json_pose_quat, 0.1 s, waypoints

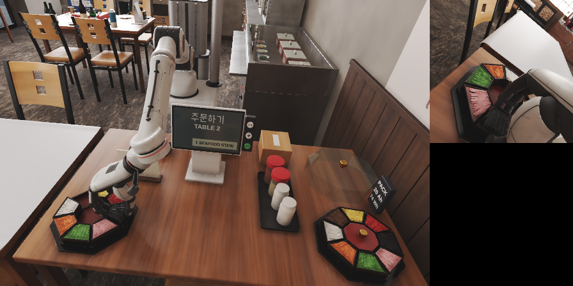R 783 -80 53, 0 1 -100, -1 -100 -1, 51, tips 22 30 177, 34 101 178, 9 102 178, -14 61 79, -31 60 72. Base. Camera 1275 241 719, -80 -4 -60, -8 100 5
{"arm": {"position": [0.783, -0.080, 0.053], "rotation": [0.005, -1.000, 0.007, -0.002], "gripper": 0.051, "thumb": [0.022, 0.030, 0.177], "index": [0.034, 0.101, 0.178], "middle": [0.009, 0.102, 0.178], "ring": [-0.014, 0.061, 0.079], "little": [-0.031, 0.060, 0.072]}, "base": [0.000, 0.000, 0.000]}

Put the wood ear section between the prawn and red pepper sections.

{"arm": {"position": [0.783, -0.079, 0.047], "rotation": [0.002, -1.000, -0.003, -0.003], "gripper": 0.036, "thumb": [0.023, 0.049, 0.173], "index": [0.033, 0.091, 0.176], "middle": [0.009, 0.092, 0.175], "ring": [-0.015, 0.061, 0.079]}, "base": [0.000, 0.000, 0.001]}
